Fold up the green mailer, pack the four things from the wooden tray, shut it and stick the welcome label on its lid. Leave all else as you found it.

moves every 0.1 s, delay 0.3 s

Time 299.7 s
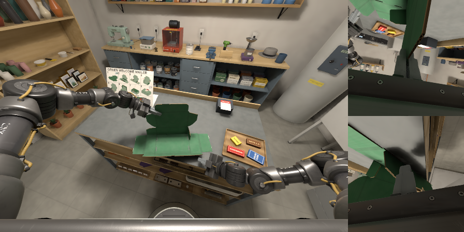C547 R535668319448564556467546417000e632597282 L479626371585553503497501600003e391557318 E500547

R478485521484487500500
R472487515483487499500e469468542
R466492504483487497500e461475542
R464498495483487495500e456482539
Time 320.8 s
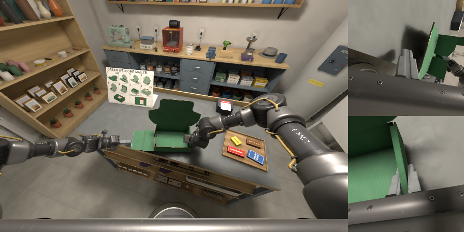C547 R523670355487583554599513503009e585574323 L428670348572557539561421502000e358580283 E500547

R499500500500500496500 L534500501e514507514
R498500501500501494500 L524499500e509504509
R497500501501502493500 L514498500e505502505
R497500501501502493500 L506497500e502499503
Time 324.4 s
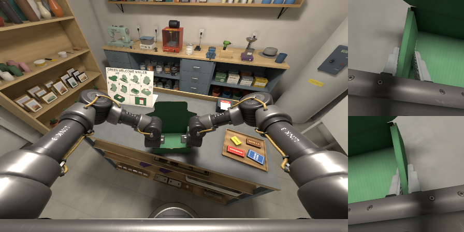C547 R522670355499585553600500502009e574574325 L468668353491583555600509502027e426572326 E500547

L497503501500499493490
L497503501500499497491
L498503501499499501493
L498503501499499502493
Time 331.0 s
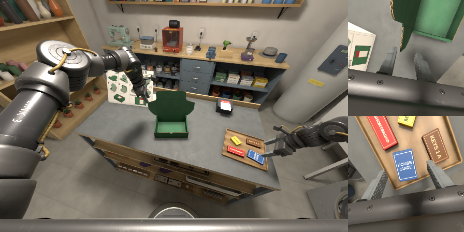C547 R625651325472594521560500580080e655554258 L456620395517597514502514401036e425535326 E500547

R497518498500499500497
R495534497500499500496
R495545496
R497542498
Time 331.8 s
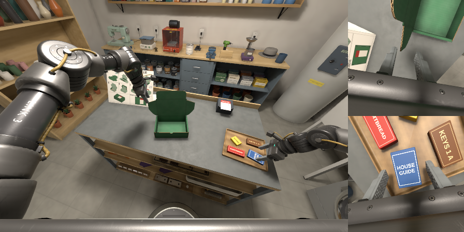C547 R623665324472594520560501580076e653559264 L456620395517598514502514401036e425535326 E500547

hold
R500499500501500500479
hold
R500500499500500500500
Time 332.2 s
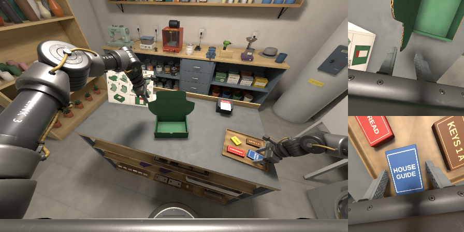C547 R623672324472594520560500580076e652562267 L456620395517598514502514401036e425535326 E500547

hold
hold
hold
hold
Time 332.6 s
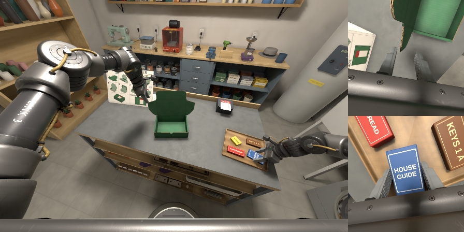C547 R623672324472594521560500580058e652562267 L456620396517598514502514401036e425535326 E500547

hold
R499500500e500504498
Re501509494
Re502512490
Re502512490
Re501511492
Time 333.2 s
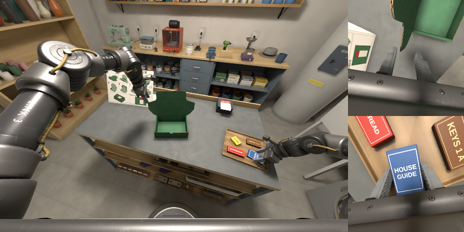C547 R623673324472594521560500580058e652563266 L456620395517598514502514401036e425536326 E500547

Re500511494
Re500511493
Re500511494
Re500510493
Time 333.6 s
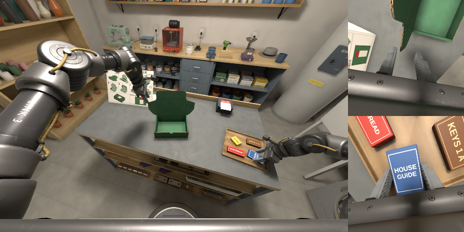C547 R623672324472594521560500580058e653567263 L456620395517598514502514401036e425535326 E500547

R500496500
R500480500e503497491
R498463501
R492456503500502499500
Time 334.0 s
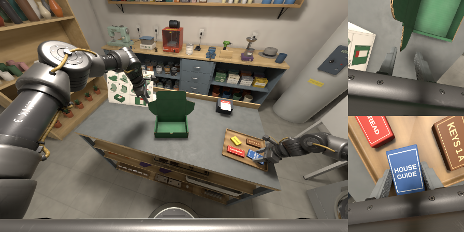C547 R623673324472594521560500580058e653571260 L456620395517598514502514401036e425536326 E500547

R481460507500504500500
R464472514500507500500
R449482521500510500500
R437491526500512500500
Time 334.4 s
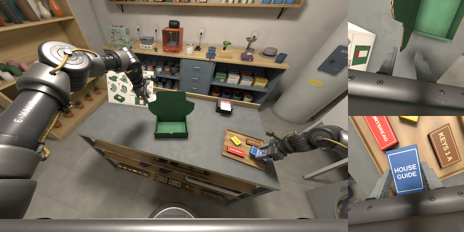C547 R621660325473594521561500579058e654568257 L456620396517598514502514401036e425536326 E500547

R433493529500514500500
R431494529500514501500
R430493529500515501500e466517557
R430493528500515500500e460513560
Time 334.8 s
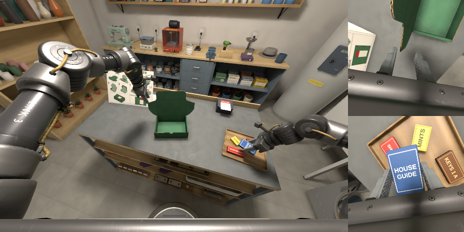C547 R602654333476594525571499571058e652570264 L456620395517598514502514401036e425536326 E500547

R430494528500515500500
R431494528500514500500
R432494528500514500500e440514554
R432494528500514500500e433509552
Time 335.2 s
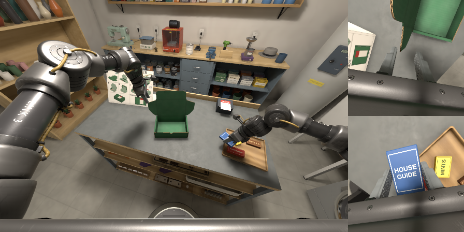C547 R576651344481594529583500556058e640576285 L456620395517598514502514401036e425536326 E500547

R430494528500515500500e429505548
R431494528500515500500
R431493528500515500500
R431494528500515500500
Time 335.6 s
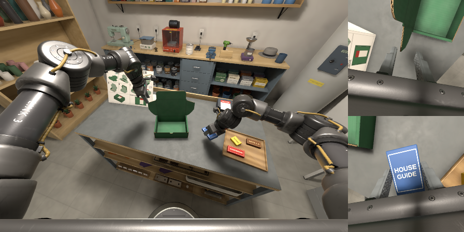C547 R551649354486594531592500539058e618581306 L456620395517598514502514401036e425536326 E500547

R432493527501514500500
R431493527501514500500
R432495527501514500500
R432500525500512500500
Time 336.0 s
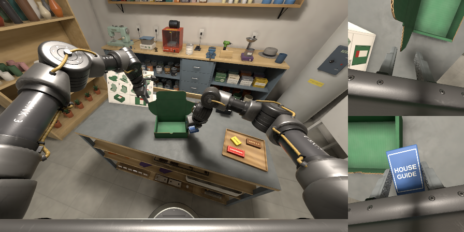C547 R525647365493594533598500521058e589580320 L456620395517598514502514401036e425536326 E500547

R434507522500509500500
R440517517
R452528512
R472539507
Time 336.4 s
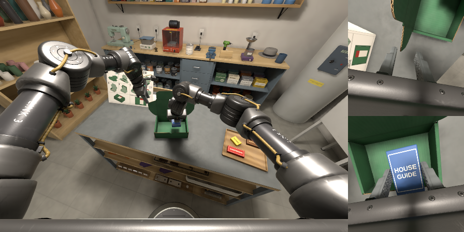C547 R499646375499594534600500504058e557576325 L456620395517598514502514401036e425536326 E500547

R489545504
R500545502
R502541501
R502531501e486518487
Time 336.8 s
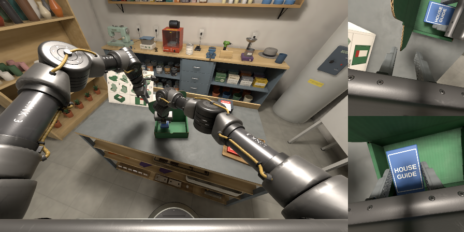C547 R483657379500594534600499501058e530576319 L457620396517597514502514401036e426536326 E500547

R501522501501500500512
R501512501
hold
hold
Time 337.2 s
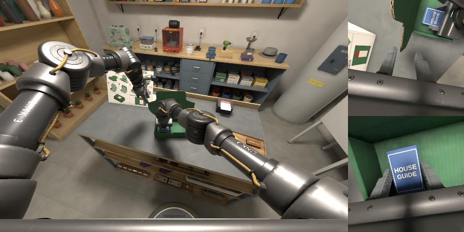C547 R483671379500594534600500501058e522583313 L456620395517598514502514401036e425536326 E500547

hold
hold
R499480499e521495513
R498460498e533486521
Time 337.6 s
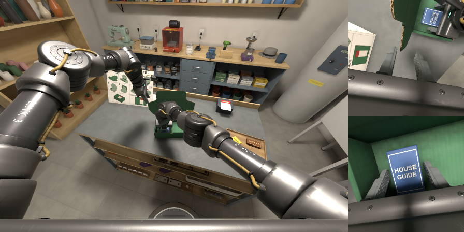C547 R483673379500594535600500501070e520585311 L456620395517598514502514401036e425536326 E500547

R500444499e535479523
R505445497
R521452495
R537462493
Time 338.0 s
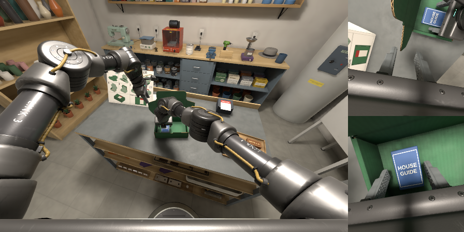C547 R482664379500594535600500501070e526583315 L456620395517598514502514401036e425536326 E500547

R544477491500497500500e558493516
R542487490499495500500e552488513
R538495488499493500500e549485510
R538497487499492500500e550485507
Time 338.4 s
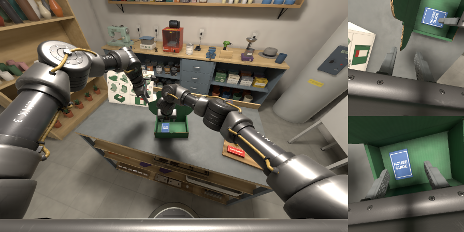C547 R491648377500594535600500501070e541577322 L456620396517597514502514401036e426536326 E500547

R547499482500487500500e563478505
R559502476499481500500e578478499
R569505470499478500500e588485490
R569505469499477500500
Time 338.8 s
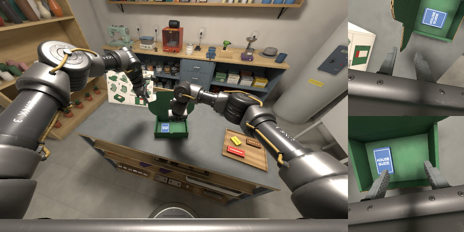C547 R505645373496594535599500511070e560573326 L456620395517598514502514401036e425536326 E500547

R558504474499481500500
R544503480499484500500
R535503484499487500500
R533503485500488500500
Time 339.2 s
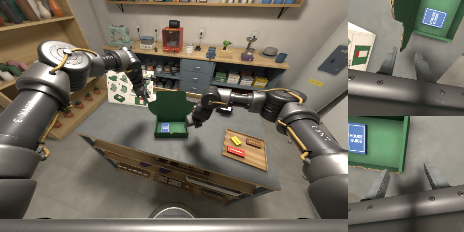C547 R529647362487594533593500537070e590567323 L456620395517598514502514401036e425536326 E500547

R534502486500489500500
R535502485500489500500
R535502485500488500500
R534502484500488500500
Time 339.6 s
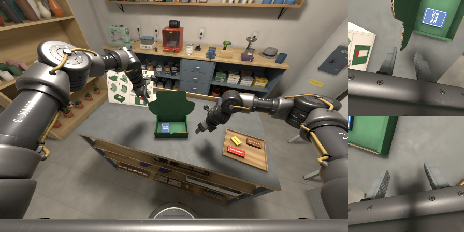C547 R543648356482594530585500553070e610567315 L456620395517598514502514401036e426536326 E500547

R533502485500488500500
R534502485500488500500
R534503485500488500500
R535503484499489500497
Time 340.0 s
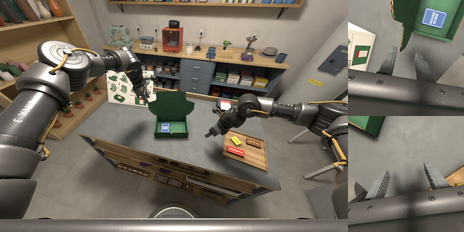C547 R556648351478594526576500565070e622567307 L456620395517598514502514401036e425536326 E500547

R535502485500489500497
R534502485500489500497
R534502485500488500500
R534502485500488500500e518493476
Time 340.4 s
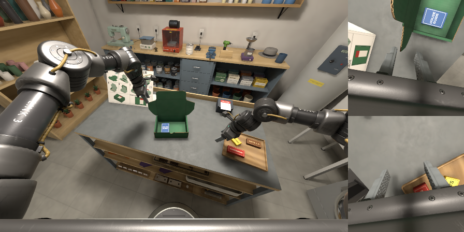C547 R569650345474594522565500576067e633566296 L456620395517598514502514401036e425536326 E500547

R535502485500488500500e517492476
R534502484500488500500
R534502484500489500500
R532502485500489500500
